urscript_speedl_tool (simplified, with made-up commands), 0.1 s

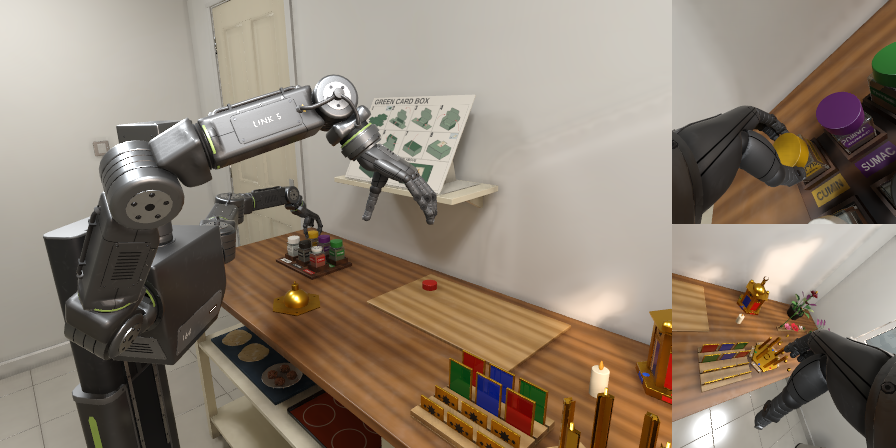R 89 192 675, 0 100 0, 98 0 -21, 81, tips 13 -10 103, 18 89 104, 3 90 105, -11 90 102, -24 88 86. L -122 541 1688, -1 100 0, -78 -1 -63, 41, tips 15 -11 105, 20 -65 105, 5 -64 105, -8 -35 48, -18 -35 43. Base. Camera 1491, -1 29 96, 100 5 0

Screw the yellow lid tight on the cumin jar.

right: speedl(in_tool([0.000, 0.000, 0.000, 0.00, 0.00, 0.00]), a=5)
right: rq_move(0)
right: set_thumb([0.000, 0.000, 0.000])
right: set_index([0.000, 0.000, 0.000])
right: set_middle([0.000, 0.000, 0.000])
right: set_ring([0.000, 0.000, 0.000])
right: set_little([0.000, 0.000, 0.000])
left: speedl(in_tool([0.001, 0.004, -0.006, 0.00, 0.00, 0.00]), a=5)
left: rq_move(119)
left: set_thumb([-0.006, 0.012, 0.000])
left: set_index([0.000, 0.000, 0.000])
left: set_middle([0.000, 0.000, 0.000])
left: set_ring([0.000, 0.000, 0.000])
left: set_little([0.000, 0.000, 0.000])
set_base([0.000, 0.000, 0.00])
